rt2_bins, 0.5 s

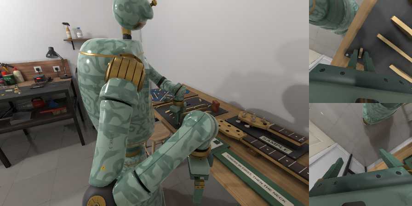R 242 -361 86, -1 1 -100, 18 98 1, 110. L 304 89 19, 0 0 -100, 76 65 0, 18. Base. Camera 101 -662 511, 7 90 -42, 99 -10 -4

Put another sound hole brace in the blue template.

0 128 128 128 128 128 128 0 128 128 127 128 128 128 254 128 128 128
